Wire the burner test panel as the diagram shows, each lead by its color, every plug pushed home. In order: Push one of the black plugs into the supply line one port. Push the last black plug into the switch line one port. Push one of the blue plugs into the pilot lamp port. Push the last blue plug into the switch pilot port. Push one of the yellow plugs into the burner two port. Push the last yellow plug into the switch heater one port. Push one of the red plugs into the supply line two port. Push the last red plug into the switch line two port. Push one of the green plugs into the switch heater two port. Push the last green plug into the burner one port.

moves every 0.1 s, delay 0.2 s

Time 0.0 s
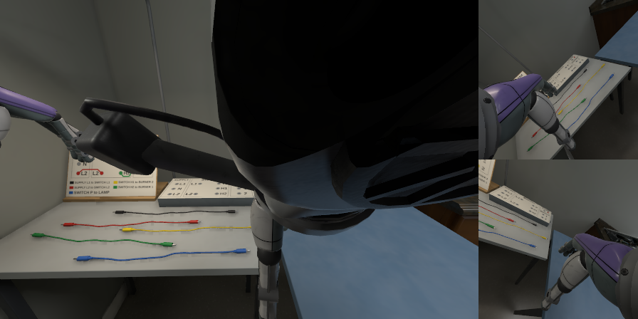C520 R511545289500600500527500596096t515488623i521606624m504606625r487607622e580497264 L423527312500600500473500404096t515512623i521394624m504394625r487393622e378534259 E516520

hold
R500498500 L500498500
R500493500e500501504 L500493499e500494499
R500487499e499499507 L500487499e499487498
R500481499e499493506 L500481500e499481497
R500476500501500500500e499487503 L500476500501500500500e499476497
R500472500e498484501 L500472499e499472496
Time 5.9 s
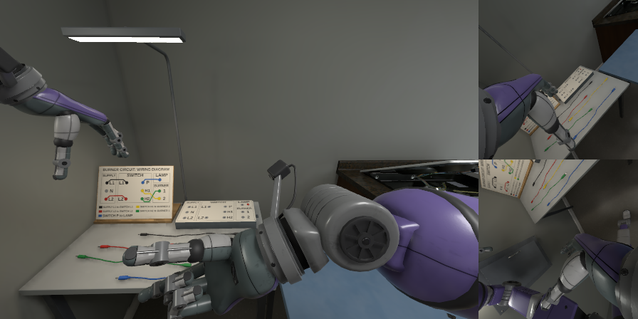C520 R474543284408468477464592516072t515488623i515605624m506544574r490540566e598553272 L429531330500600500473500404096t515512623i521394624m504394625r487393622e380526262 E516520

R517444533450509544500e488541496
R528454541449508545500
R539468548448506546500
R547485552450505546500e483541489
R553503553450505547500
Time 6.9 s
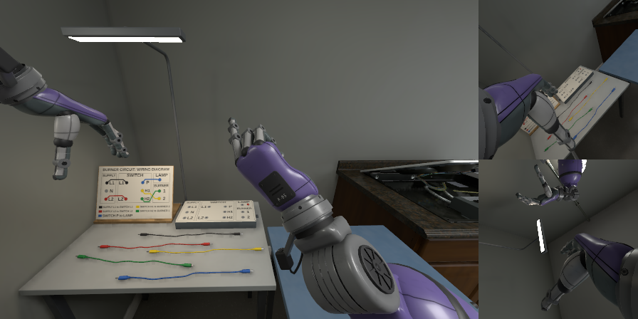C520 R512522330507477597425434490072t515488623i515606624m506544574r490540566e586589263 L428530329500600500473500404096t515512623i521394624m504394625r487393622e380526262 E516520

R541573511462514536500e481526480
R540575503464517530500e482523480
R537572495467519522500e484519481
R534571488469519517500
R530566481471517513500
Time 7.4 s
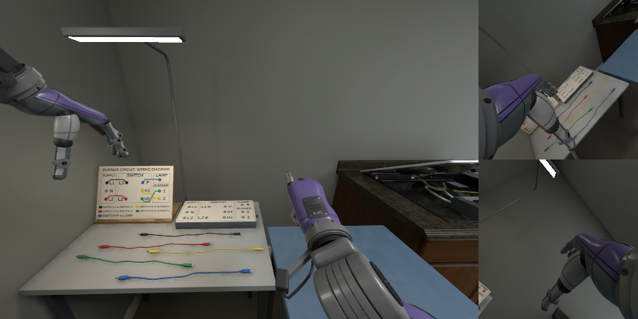C520 R536562339515557581490419558072t515488623i515606624m506544574r490540566e577603251 L428530329500600500473500404096t515512623i521394624m504394625r487393622e380526262 E516520

R526561476472515509500
R523554473474513505500
R520546473476511502500e491508488
R518540473478509500500e491507489
R513532475481507499500e494506491
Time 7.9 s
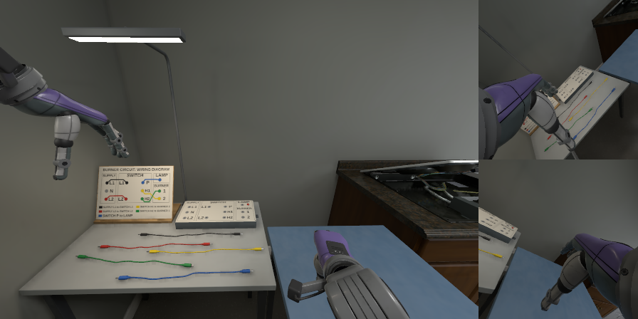C520 R553601325516593531529465589072t515488623i515606624m506544574r490540566e571612239 L429531330500600500473500404096t515512623i521394624m504394625r487393622e380526262 E516520

R510525478485505499500e496504493
R508518483488503500500e497503495
R505511489492502500500
R502505495
R501502499
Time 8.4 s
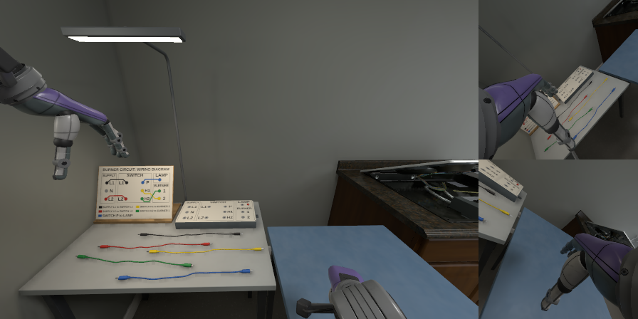C520 R559614312518598503537490592072t515488623i515606624m506544574r490540566e569614235 L428530329500600500473500404096t515512623i521394624m504394625r487393622e380526262 E516520

hold
R500500500
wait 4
Li499500500m500505500r500501500
Li497500500m500529496r500518501
Li495500500m501554477r501547490
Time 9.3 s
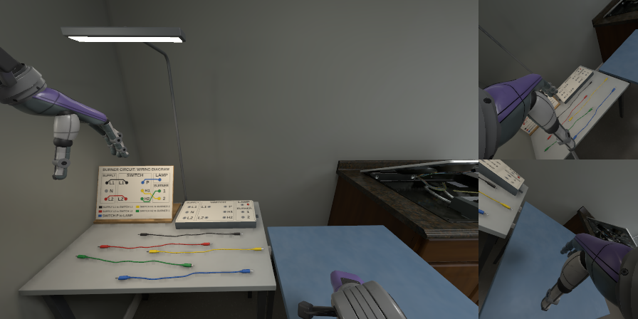C520 R559616311519598500538493592072t515488623i515606624m506544574r490540566e569614234 L428530329500600500473500404096t515512623i521394624m504394625r487393622e380526262 E516520

Li495500500m502553460r502563461
Lm502532455r502545449
Lm501511470r502519456
hold
hold
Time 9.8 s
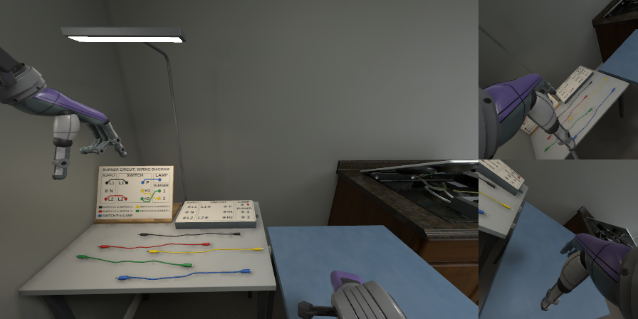C520 R559616311519598500538493592072t515488623i515606624m506544574r490540566e569614234 L428530329500600500473500404073t515512623i516395624m506454588r489457588e380526262 E516520

hold
Lr500500499
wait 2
L499503502500499500500
L498509504501498501500
L498516507501497502500
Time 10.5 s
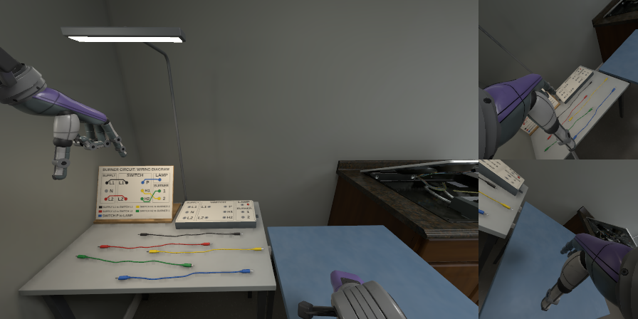C520 R559616311519598500538493592072t515488623i515606624m506544574r490540566e569614234 L428531330500600500474500404072t515512623i515395624m506456574r490460566e380526262 E516520

L498523510502495502500
L499528513503494502500
L499532514504494502500
L499536515504496502500
L499541517504498502500
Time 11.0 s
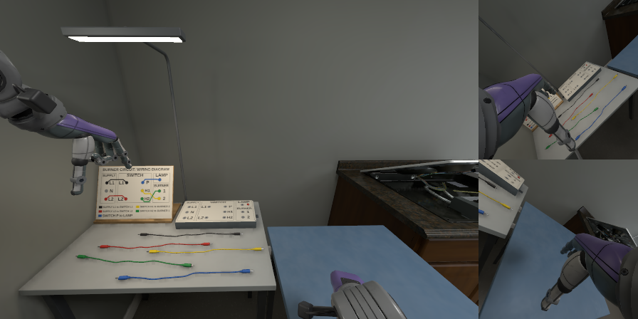C520 R559616311519598500538493592072t515488623i515606624m506544574r490540566e569614234 L427542335497600503481503402072t515512623i515395624m506456574r490460566e380534265 E516520

L501543517503500502500e509548510
L504546515502501502500e514554510
L507547513502501503500e519556509
L511547511503501503500e523555506
L515547509502501503500e528554503
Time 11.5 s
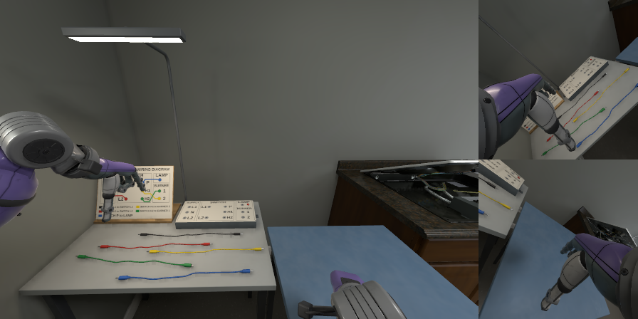C520 R559616311519598500538493592072t515488623i515606624m506544574r490540566e569614234 L428568344493599509483508402072t515512623i515395624m506456574r490460566e387566272 E516520

L518547506501501503500e533554501
L520545503500502503500e537551498
R500501500499500500500 L522544499499502503500e540548495
R500499500 L525541497499502503500e543544492
L525536495498502502500e543537491
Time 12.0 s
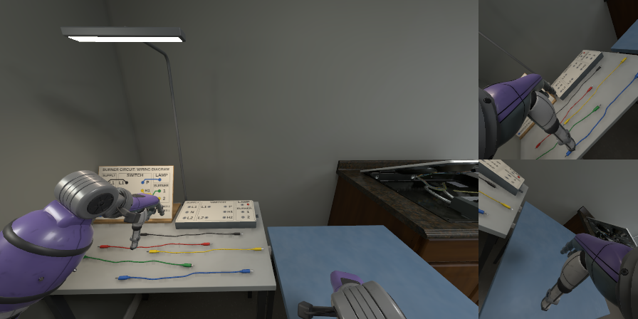C520 R559616311519598500538493592072t515488623i515606624m506544574r490540566e569614235 L438593347488599511479508403072t515512623i515395624m506456574r490460566e405594271 E516520

L525532492498502502500e543532490
L525529491498502502500e542528488
L525524490498501502500e540522489
L522518491498501502500e536516490
L519515491498501502500e531513491
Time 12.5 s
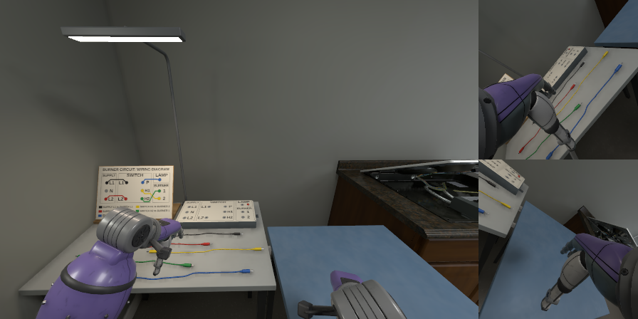C520 R559616311519598500538493592072t515488623i515606624m506544574r490540566e569614235 L452610343485599508476504403072t515512623i515395624m506456574r490460566e428611266 E516520

L516512492498500501500e526509492
L513509493498500501500e521507493
L509505496e514504495
L505504497e508502497
Le503501499
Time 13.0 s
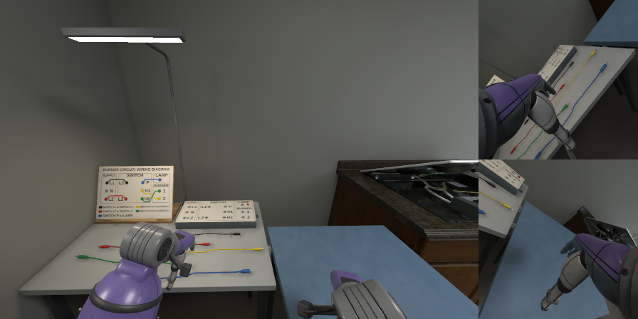C520 R559616311519598500538493592072t515488623i515606624m506544574r490540566e569614235 L460616339483598505475500403072t515512623i515395624m506456574r490460566e441616261 E516520

L500500500
hold
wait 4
B502501501
B509505506
B519512513
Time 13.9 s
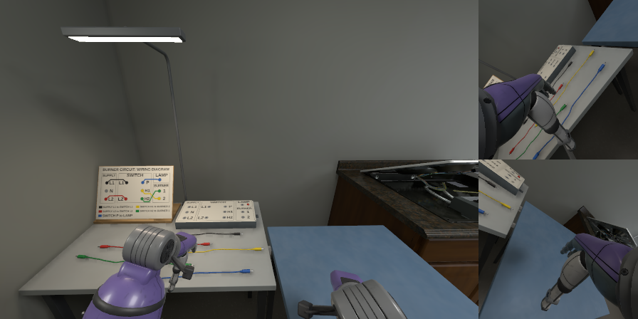C520 R559616311519598500538493592072t515488623i515606624m506544574r490540566e569614235 L460616338483598505475500403072t515512623i515395624m506456574r490460566e442616261 E516520

B529519520
B538525526
B545529531
B550532535
B553534537
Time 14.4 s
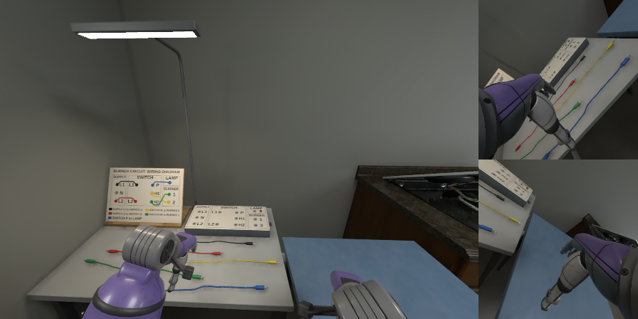C520 R559616311519598500538493592072t515488623i515606624m506544574r490540566e569614235 L460616338483598505475501403072t515512623i515395624m506456574r490460566e442616261 E516520

B555536538
B552535537
B549533535
B545529531
B538524526
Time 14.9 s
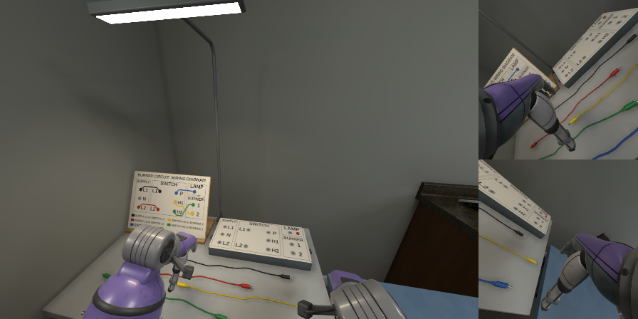C520 R559616311519598499538493592072t515488623i515606624m506544574r490540566e569614234 L460616338483598505475500403072t515512623i515395624m506456574r490460566e442616261 E516520

B529518520
B518512513
B508505506
hold
hold
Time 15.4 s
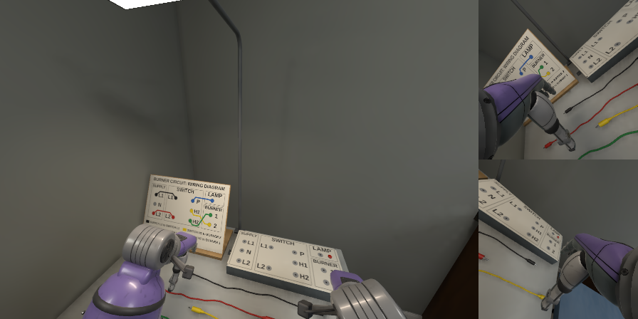C520 R559616311519598499538493592072t515488623i515606624m506544574r490540566e570614234 L460616338483599504475500403072t515512623i515395624m506456574r490460566e442616260 E516520

hold
hold
hold
hold
hold
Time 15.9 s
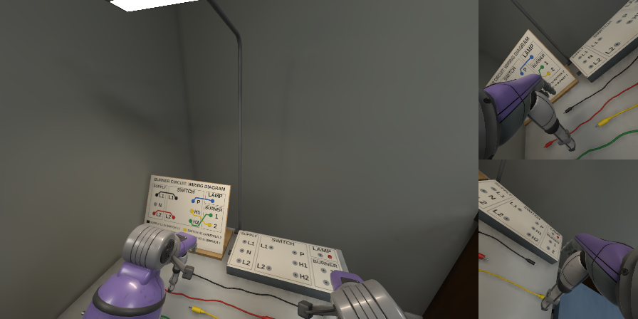C520 R559616311519598500538493592072t515488623i515606624m506544574r490540566e569614235 L460616338483598505475500403072t515512623i515395624m506456574r490460566e442616261 E516520

hold
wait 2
E498502
E485519
E464547
E443574
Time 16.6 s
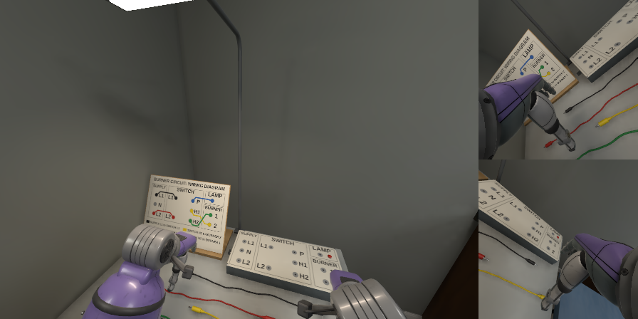C521 R558615312519598500537493593072t515488623i515606624m506544574r490540566e569613236 L458615338483598504477500403072t515512623i515395624m506456574r490460566e441616260 E515521

E434586
E442575
E463547
hold
hold
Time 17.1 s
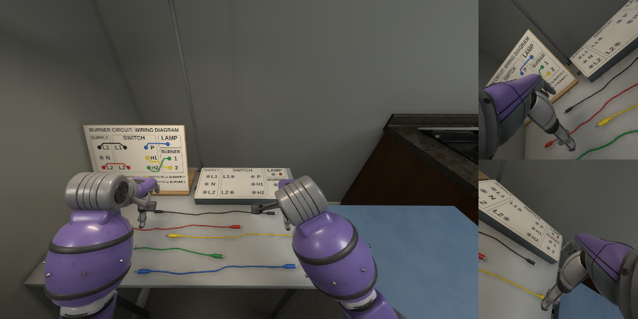C543 R532608327518598505509493599072t515488623i515606624m506544574r490540566e564606257 L429608323482598499505500400072t515512623i515395624m506456574r490460566e435608244 E498542

hold
hold
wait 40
R498503501500498500500t500504501i500490502 L498504502t500496501i500510502
R497507502500496500500t500510501i500484501 L496508504t500490501i500516501
R496509502499494500500t500511501i500484497 L494510505t500489501i500516497
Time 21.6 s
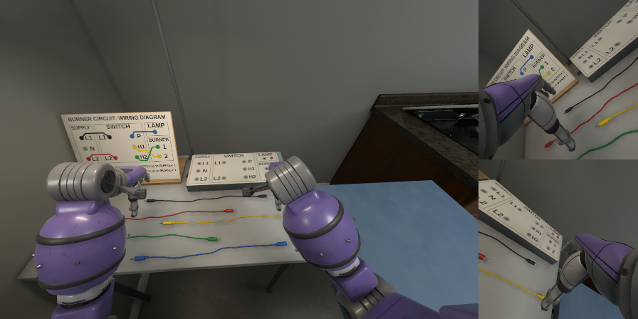C544 R530607328518598506506493600070t515489623i515603624m506544574r490540566e564605258 L427608322482598499507500400070t515512623i515397624m506456574r490460566e434608243 E497544

R495509503499494500500t500512500i500488491 L494510505t500488500i500512491
R494511504499493500500t500510495i501489483 L493512506t500490495i501511483
R493513504499491500500t500512488i501489486 L492514508t500488488i501511486
R493514504499491500500t500512483i501490491 L492515508t500488483i501510491
R493515505499491500500t501510486i501490498 L491515508t501490487i501510498
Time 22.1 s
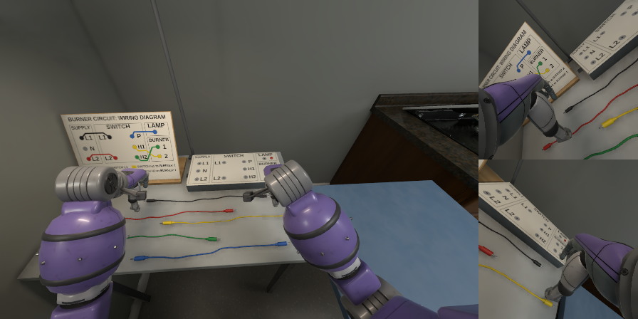C544 R527613329517598506493495600038t516508620i516578610m506544574r490540566e566605257 L423614326483598499507500400038t516492620i516422610m506456574r490460566e434608241 E497544

R493515505499491500500t501511492i501489500 L491516508t501488492i501511500
R493514504500490500500t501511497i500495500 L491516509t501489497i500505500
R493514504500490500500t501512500i501495500 L490517509t501489499i501505500
R492515504499490500500t500502499i501497498m500500499 L490517509t500501500i501502499
R492515505499491500500t499495500i500498500m500499500 L490517509t500498499i501508497m500500497r500500498
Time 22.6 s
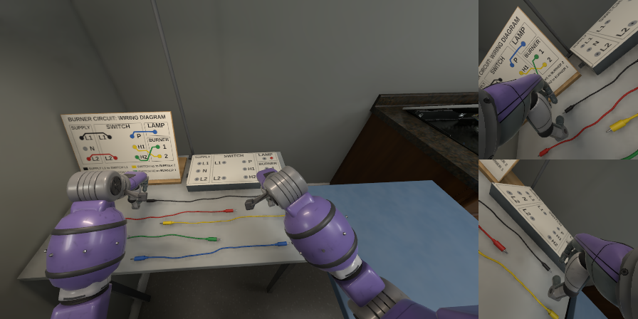C544 R523621332517598508475497597015t517525606i517567608m506544574r490540566e568605256 L418623330483598499507500400015t517475606i517433608m506457574r490460566e432607241 E497544

R492515505499491500500t500499500i500499500m500500501 L490516509500500500500t500503500i500501500m501500500r500501500
R492515505499491500500m500500501 L491515509t500497500m500500501
R491516506499491500500 L491514509t501496501m500500502r500500501
R490516507499492500500t501504500 L491513508
R489516507499492500500t500504499i500495499m500500499 L491513507t501495498i501505498m500500499r500499499
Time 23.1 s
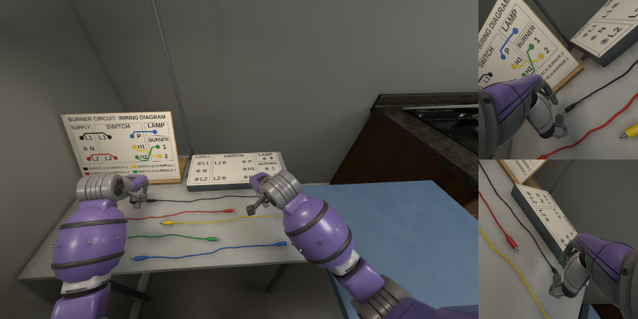C544 R518630335516598508459499591013t517526606i518565607m506543575r490540566e569604257 L413631335483598498507500400012t517473607i518436608m506457574r490460566e431607242 E497544

R490513506500494500500t501510497i502490496m500500497r500500497 L493511506t500499499i499500500m500499500r499500500
R492511505500496500500t500500499i500499500m500501500r501500500 L494509506m500499500r500500501
R493509504t500499501i499504501m500500501r500500501 L495507505t500501501m500500501r500500501
R493508504500498501500r500500502 L496506504
R495505503 L497503503
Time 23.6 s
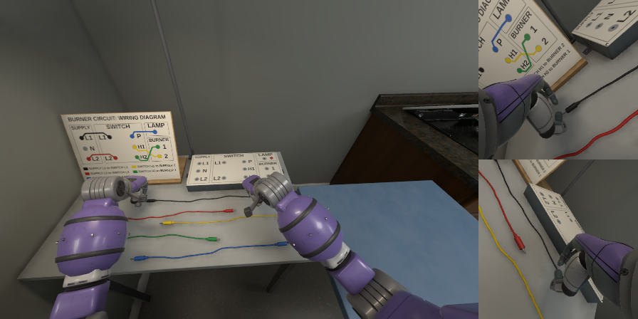C544 R513637338516598508451500587007t517530605i518561607m506544574r490540565e567604259 L409637338483598498507500400010t518470606i518436608m506456574r490460566e430606244 E497544

L499501501
hold
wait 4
R501500499 L501500499
hold
L500500500
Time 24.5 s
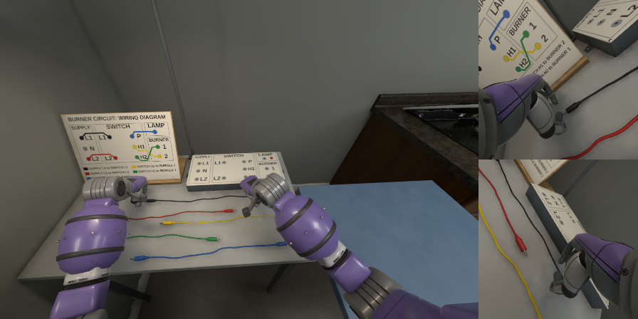C544 R512638339515599509449500586009t517529606i518564607m506543574r490540566e567604259 L409638339483598499507500400009t518471606i518436608m506456575r490460566e430606244 E497544

hold
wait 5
L508504500500501500500
L515509500500502500500
L515513500
L511514500500501500500
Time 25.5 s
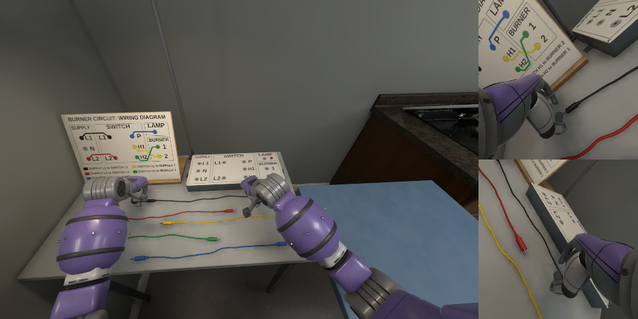C544 R512638338515599509449500586009t517529606i518564607m506543574r490540566e567604259 L410638339483598499507500400009t518471606i518436608m506456575r490460566e430606244 E497544

L506512500
L502510500
L500506500
hold
hold
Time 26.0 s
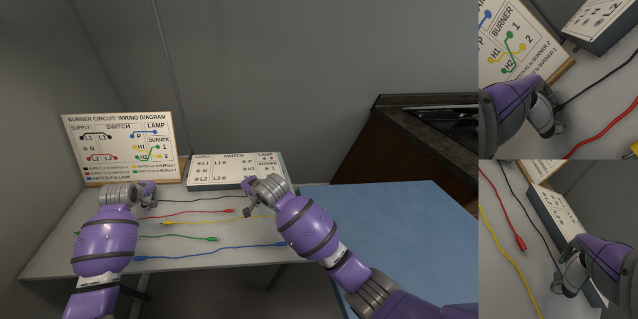C544 R512638338515599509449500586009t517529606i518564607m506543574r490540566e567604259 L415645339483598499505500400009t518471606i518436608m506456575r490460566e433607243 E497544

Lt500495500i501505501
hold
hold
Li501505500
Lt500499500i500505500
Lt500501500i500501500
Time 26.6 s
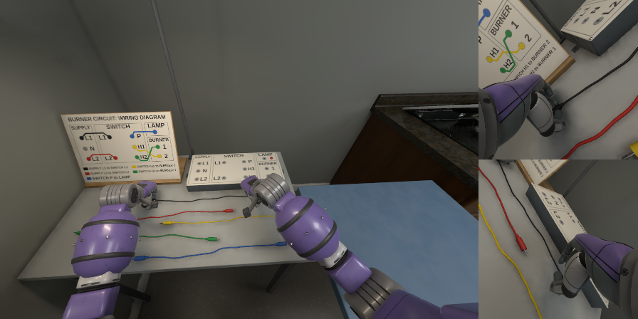C544 R512638338515599509449500586009t517529606i518564607m506543574r490540566e567604259 L415645339483598499505500400002t518466607i519440608m506457575r490460566e433607243 E497544

Lt500498498i500503498m500500498r500500498
Lt501492495i501507495m500500497r500500497
Lt501488493i502511493m500500497
Li502510494m500500497r500500497
Lt501488495i502512494m500500497r500500497
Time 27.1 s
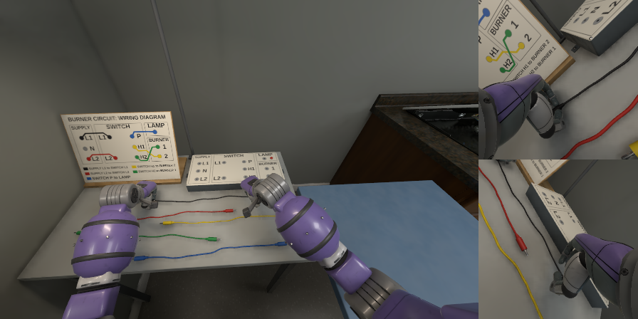C544 R512638338515599509449500586009t517529606i518564607m506543574r490540566e567604259 L415645339483598499505500400001t518466606i519443607m506456573r490460565e433607243 E497544

Lt501493498i502508497m500500497
Lt500496499i500505498m500500497r500500497
Lt501495498i497506497m500500497
Lt502493497i499508496m500500497r500499497
L500501500t502492496m500500497r500499497
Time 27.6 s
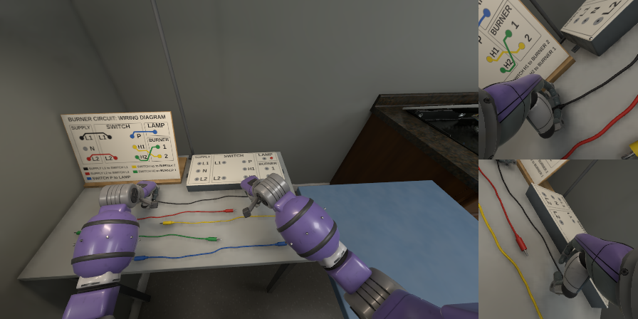C544 R512638338515599509449500586009t517529606i518564607m506543574r490540566e567604259 L415645339483598499505500400000t517465605i521444608m506456568r490460561e433607243 E497544

Lm500500497
Lt501490495i502510494m500499498r500499498
L500495500t501489495i502511494m500499498
L500486500t501488494i502511493m500499499r500499499
L500472500t501491496i502509495m500499499r500499499
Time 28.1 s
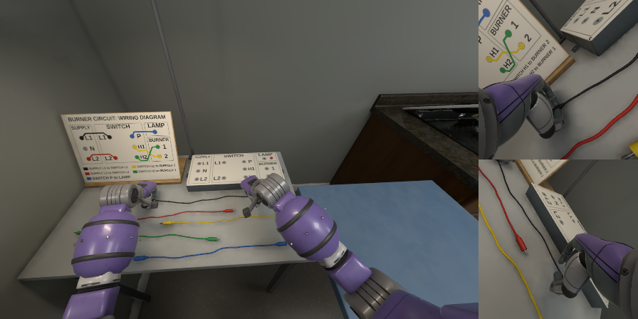C544 R512638338515599509449500586009t517529606i518564607m506543574r490540566e567604259 L415645339483598499505500400000t518465605i519444608m506456564r490458556e433607243 E497544

L500462499t501496498i500505497
L501460492500499501500
L502463483499498503500t502494498i500507496
R500500500 L504472473499497505500t502492497i502508495
L505483467499496506500t501491496i502509494e506506480
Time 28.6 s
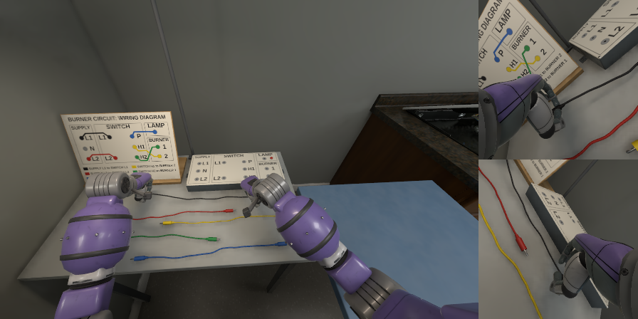C544 R512638338515599509449500586009t517529606i518564607m506543574r490540566e567604259 L415628336481598499506500400001t518465606i519444608m506455562r490457555e431606243 E497544

L506489463498495506500t501490495i502511493
L506490462498495506500t501489494i501512492
L506491463498495507500i502512493
L506492462498495507500
L506491462499495507500t502489495
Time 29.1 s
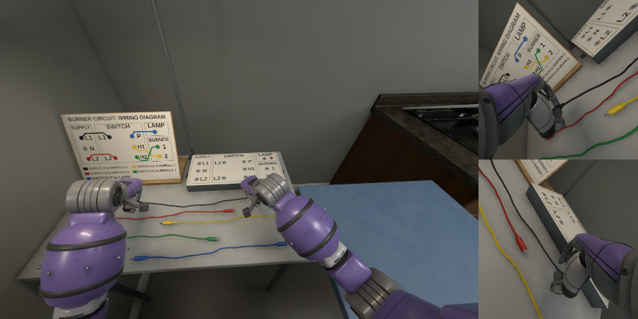C544 R512638338515599509449500586009t517529606i518564607m506543574r490540566e567604259 L417619318471596496514500401000t518464605i521444608m506455562r490457555e434609231 E497544

L506491463499495506500
L505493468498496506500
L504495475498497505500
L503497485499498503500
Lt502492496i501509494
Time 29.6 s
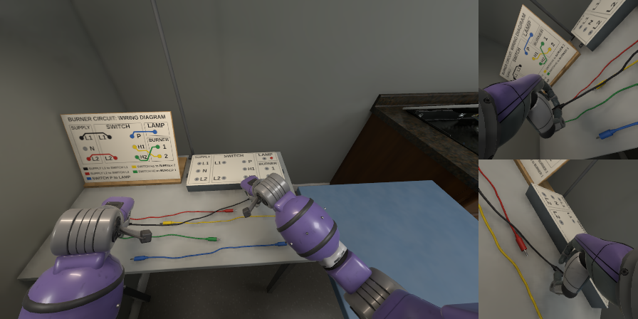C544 R512638338515599509449500586009t517529606i518564607m506543574r490540566e567604259 L420614299460591491521500402000t518464605i519444608m506455562r490457555e436609217 E497544

Lt501496499i500506497
Li501505497
hold
hold
hold
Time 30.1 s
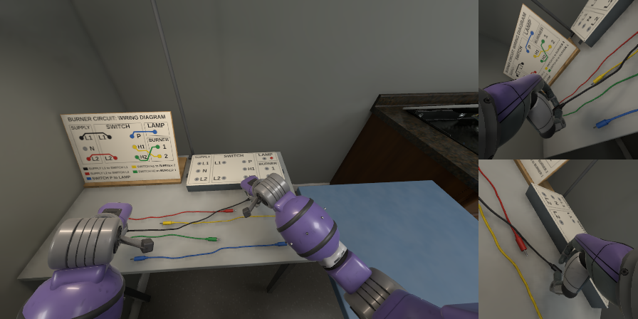C544 R512638338515599509449500586009t517529606i518564607m506543574r490540566e567604259 L421614297459591490523500403001t518465606i519444608m506455562r490457555e437609216 E497544

hold
hold
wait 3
R492498500502502501500 L489500500
R484496500504504502500 L478500500
R482495500504505502500 L475500500
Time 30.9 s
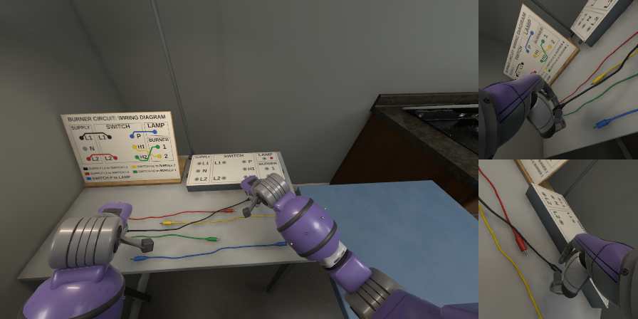C544 R511637338514599510450498587009t517529606i518564607m506543574r490540566e566604259 L419614297459591490523500403001t518465606i519444608m506455562r490457555e436609216 E497544

R485496501503504501500 L478500500
R492498500502502500500 L488500500
hold
R500500500 L500500499
hold
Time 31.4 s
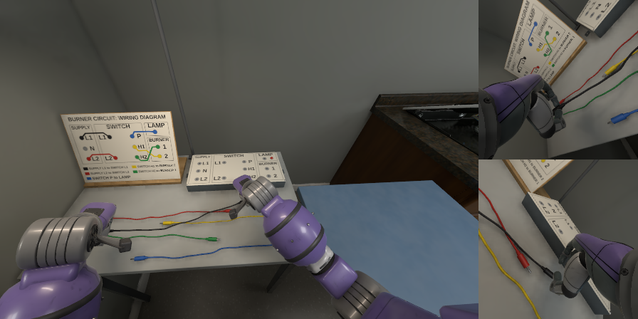C544 R505636339513598514455493589009t517529606i518564607m506543574r490540566e561606258 L410614297459591490523500403001t518465606i519444608m506455562r490457555e432608215 E497544

hold
hold
hold
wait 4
R495500498497501499500e498497507 L494500494
R490500497493502498500e494495515 L487500488
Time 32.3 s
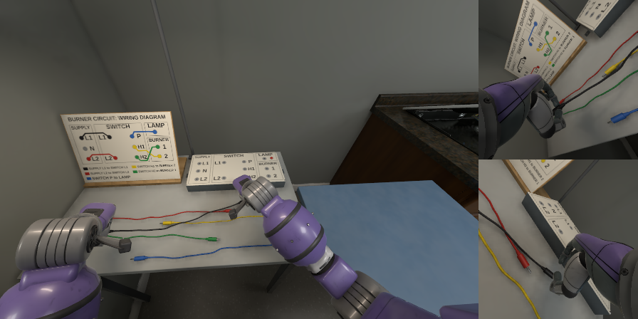C544 R505636339513598514455493589009t517529606i518564607m506543574r490540566e560606258 L410614296459591490523500403001t518465606i519444608m506455562r490457555e432608214 E497544

R487499496491502496500e490492521 L483500484
R485500495489502495500e488491524 L481500482
R487499495491502496500e489491521 L483499484
R491500496493502497500e492493514 L488501489
L494500494
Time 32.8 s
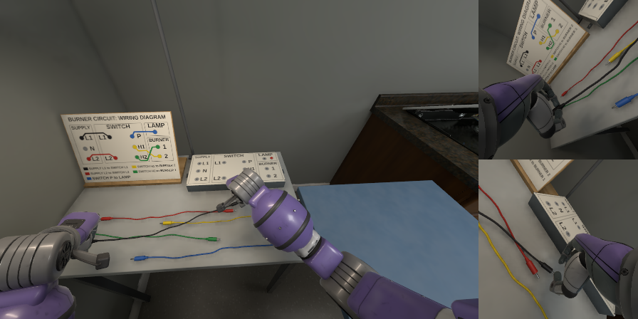C544 R499636336520598498459510591009t517529606i518564607m506543574r490540566e556602268 L402614289459591490523500403001t518465606i519444608m506455562r490457555e429605205 E497544

L498500498
hold
R500500500
hold
hold
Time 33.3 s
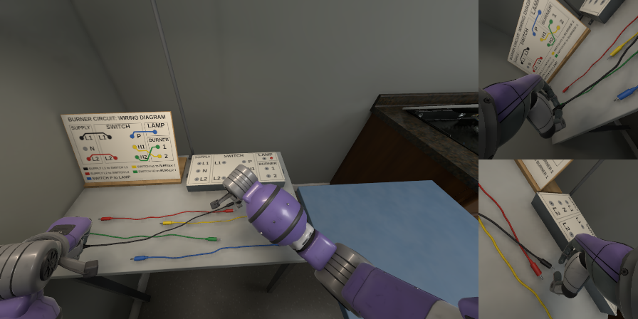C544 R498636335521598495460513591009t517529606i518564607m506543574r490540566e555601270 L400614287459591490523500403001t518465606i519444608m506455562r490457555e428604203 E497544

hold
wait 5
R493500498500499500500 L494500496
R486500495501497500500 L487500493
R480500493502497501500 L482500491
R477500492503497501500 L481500490
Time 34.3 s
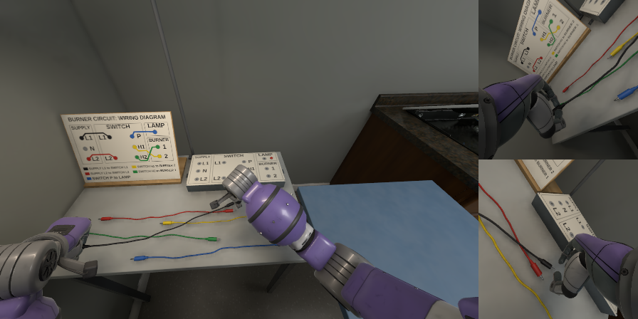C544 R496636335521598495459513590009t517529606i518564607m506543574r490540566e553601270 L398614286459591490523500403001t518465606i519444608m506455562r490457555e428603201 E497544

R481500494503497501500 L484500491
R486500496502497501500 L489499494
R493500498 L494499497
L498500499
hold
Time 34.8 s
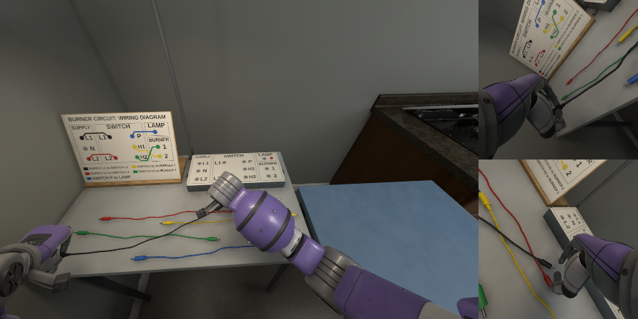C544 R486636332520598500454509588009t517529606i518564607m506543574r490540566e549602269 L391614282459591490523500403001t518465606i519444608m506455562r490457555e425601197 E497544

hold
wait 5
R495505499501497500500
R490510497502494501500
R487513497503493502500
R488513497503493502500
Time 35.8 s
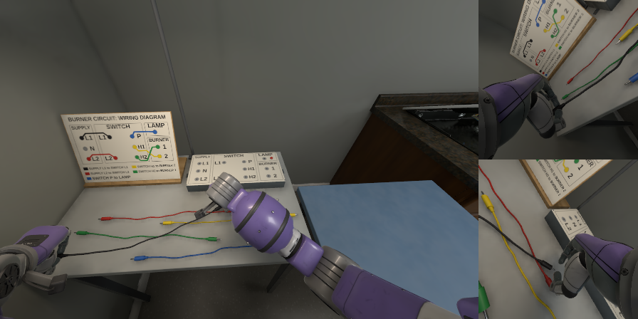C544 R485636332519598501452508587009t517529606i518564607m506543574r490540566e549602269 L390614282459591490523500403001t518465606i519444608m506455562r490457555e425601197 E497544

R491514499502495501500
R495512501501498501500
R496507504
R496503506
R495500507
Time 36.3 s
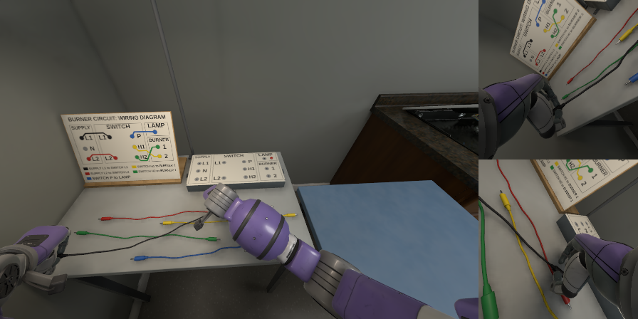C544 R480643331517598507444504583009t517529606i518564607m506543574r490540566e548603267 L390614282459591490523500403001t518465606i519444608m506455562r490457555e426601197 E497544

R496500506
R498500504
hold
hold
hold
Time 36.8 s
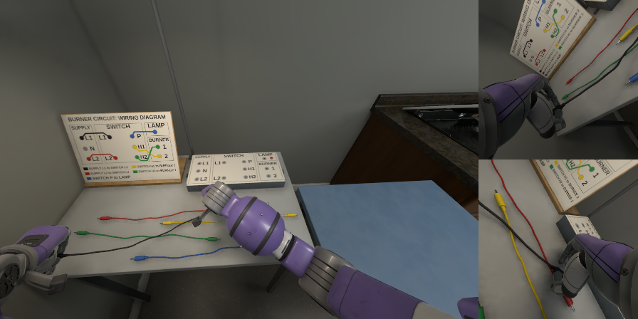C544 R478644334517598507444504583010t517529606i518564607m506543574r490540566e546602269 L390614282459591490523500403001t518465606i519444608m506455562r490457555e426601197 E497544

R500500500
hold
hold
hold
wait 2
R500501500t500498500i500502500
